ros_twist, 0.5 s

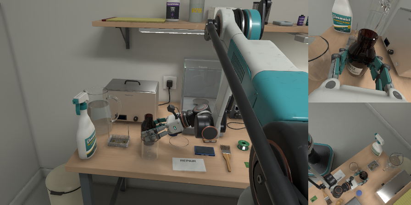R 689 -268 57, 67 61 -42, 68 -74 0, 69. Camera 12 255 583, 71 -57 -41, -62 -78 2

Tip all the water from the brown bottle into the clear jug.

twist: {linear: {x: 0.002, y: 0.000, z: 0.008}, angular: {x: 0.00, y: 0.00, z: 0.00}}
gripper: {position: 0.054}
